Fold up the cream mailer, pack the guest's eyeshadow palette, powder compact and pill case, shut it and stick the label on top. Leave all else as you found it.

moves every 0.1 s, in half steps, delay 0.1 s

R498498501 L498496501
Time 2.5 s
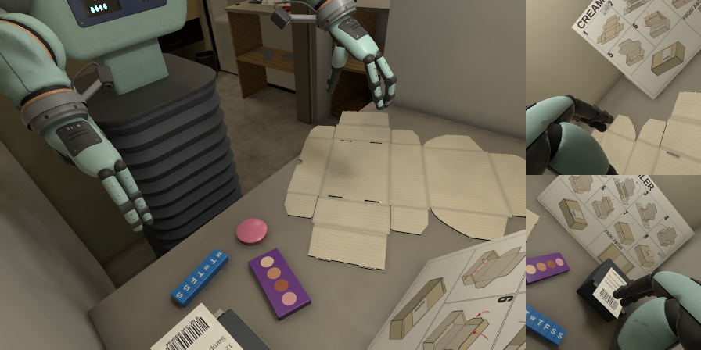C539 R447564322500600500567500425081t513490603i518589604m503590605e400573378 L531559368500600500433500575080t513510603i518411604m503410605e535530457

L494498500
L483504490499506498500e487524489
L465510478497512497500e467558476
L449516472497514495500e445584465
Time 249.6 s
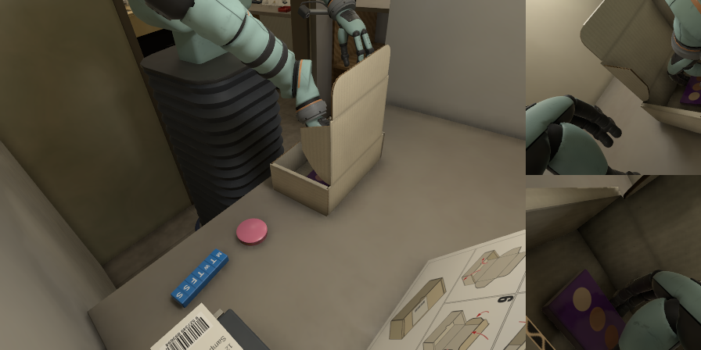C539 R524608381486598485574500433052t513507605i518571605m503572605e466512376 L546570429507598484461517590039t513487605i518434605m503435605e573527521

Rt500499500i500501500m500502500
Rt500498500i500502500m500503500
Rt500498500i500503500m500503500
Rt500495500i500506500m500504500
Rt500496500
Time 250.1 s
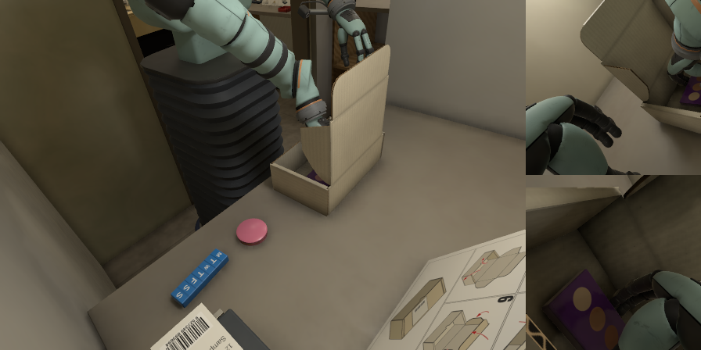C539 R524608381486598485574500433059t513503605i518575606m503576605e466512376 L546570429507598484461517590039t513487605i518434605m503435605e573527521

Ri500503500
Rt500499500
R498478501
R498446501i500499500
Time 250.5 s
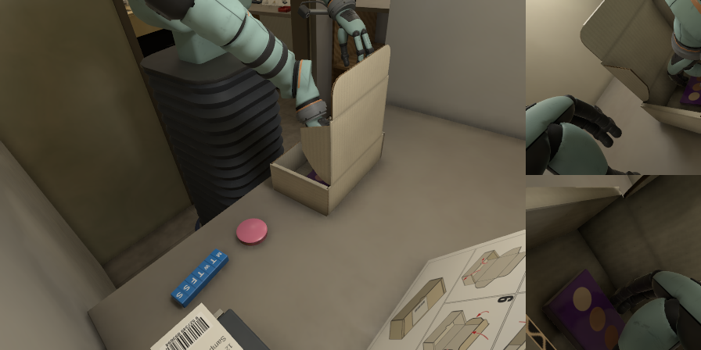C539 R524606381486598485574500433065t513501605i518578606m503577605e466511376 L546570429507598484461517590039t513487605i518434605m503435605e573527521

R497428503
R492424508e492440494
R482428517
R470436527
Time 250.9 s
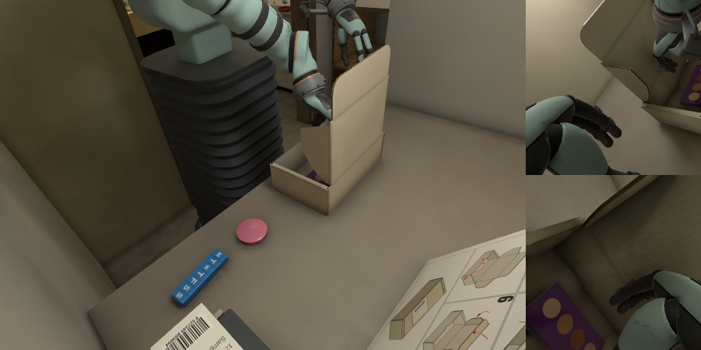C539 R522590383486598485574500433064t513501605i518577606m503578605e463498374 L546570429507598484461517590039t513487605i518434605m503435605e573527521

R469456525
R483480513
hold
hold
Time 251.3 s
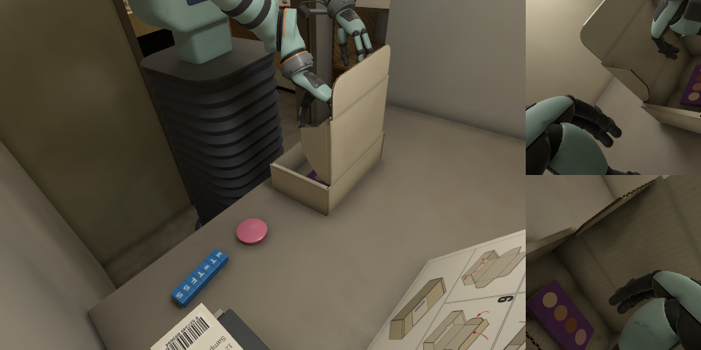C539 R518585386486598485574500433064t513501605i518577606m503578605e461494373 L546570429507598484461517590039t513487605i518434605m503435605e573527521

R456492491504496499500t500497500i500503500m500503500
R414486482505492497500t500494500i500506500m500506500
R404484468507492494500t500495500e399480457
R409486456509492494500e389482466
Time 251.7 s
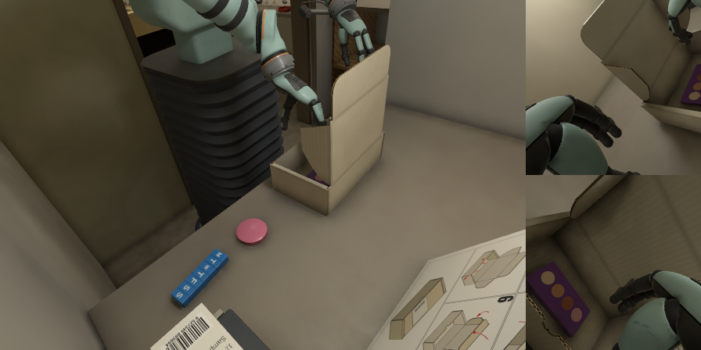C539 R505583382489599487577500436074t513496605i518583606m503582605e447491366 L546570429507598484461517590039t513487605i518434605m503435605e573527521

R417488446509492494500e381486474
R424488440507492496500e380486485
R434488433507492496500e389484497
R445488428507492496500e400486504
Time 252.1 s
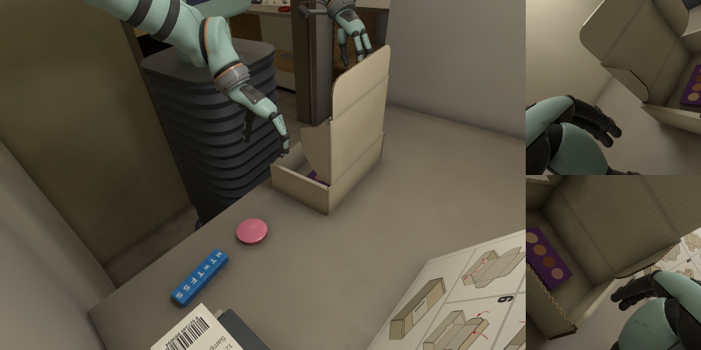C539 R488581368494600493581501442076t513495604i518584606m503583605e420487363 L546570429507598484461517590039t513487605i518434605m503435605e573527521

R460492420507492496500e419498507
R474496412507492494500
R487504414507492494500
R496514424507494496500
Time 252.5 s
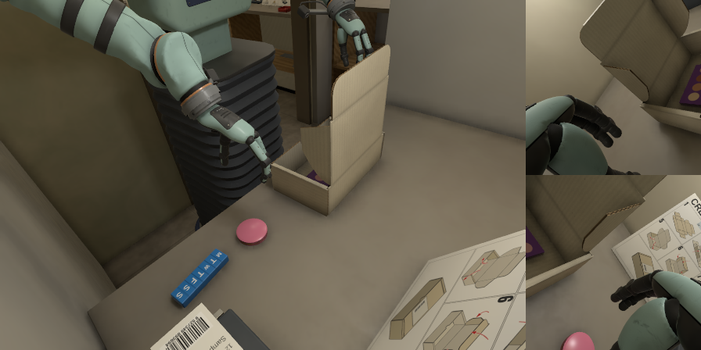C539 R482581349498600499585501447076t513495604i518583606m503583605e408487364 L546570429507598484461517590039t513487605i518434605m503435605e573527521

R500538454503496497500
R500562485
R498574501
R497572505
